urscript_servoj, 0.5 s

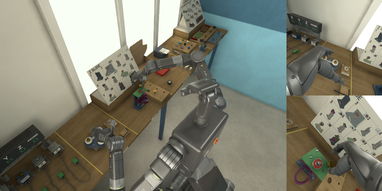R joints 116 36 -111 91 -93 51 -144, 576 -121 175, 0 0 -100, 92 40 0, 52, tips 13 10 124, 24 77 126, 7 78 125, -10 41 66, -21 39 59. L joints 11 61 13 137 52 -76 94, 440 302 214, 49 -59 -64, -77 -64 0, 96, tips 15 12 123, 21 -106 124, 4 -106 125, -13 -107 122, -28 -104 102. Torso joints 284. Base. Camera -135 555 1145, 47 -48 -74, -73 -68 -2
servoj([2.0161, 0.6211, -1.9417, 1.5946, -1.6190, 0.8861, -2.5109]) # right
rq_move(116) # right
set_thumb([0.013, 0.010, 0.124]) # right
set_index([0.024, 0.077, 0.126]) # right
set_middle([0.007, 0.078, 0.125]) # right
set_ring([-0.010, 0.041, 0.066]) # right
set_little([-0.021, 0.039, 0.059]) # right
servoj([0.1973, 1.0685, 0.2337, 2.3846, 0.9004, -1.3215, 1.6477]) # left
rq_move(0) # left
set_thumb([0.015, 0.012, 0.123]) # left
set_index([0.021, -0.106, 0.124]) # left
set_middle([0.004, -0.106, 0.125]) # left
set_ring([-0.013, -0.107, 0.122]) # left
set_little([-0.028, -0.104, 0.102]) # left
set_torso([0.284])
set_base([0.000, 0.000, 0.0000])

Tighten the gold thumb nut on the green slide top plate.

servoj([1.9840, 0.5620, -1.9236, 1.4967, -1.5987, 0.8808, -2.5519]) # right
rq_move(148) # right
set_thumb([0.016, 0.023, 0.124]) # right
set_middle([0.006, 0.077, 0.125]) # right
servoj([0.2010, 1.0691, 0.2290, 2.3840, 0.8990, -1.3212, 1.6488]) # left
set_base([0.000, 0.000, 0.0002])
